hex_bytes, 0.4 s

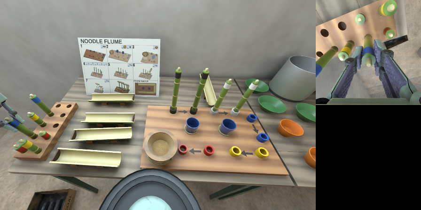R -514 382 257, 0 100 1, -38 0 -93, 19. Base. Head -8 48. Camera 518, 0 74 67, 100 0 0

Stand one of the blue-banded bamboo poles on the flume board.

8107EB5E5800800800FE9800800800800800
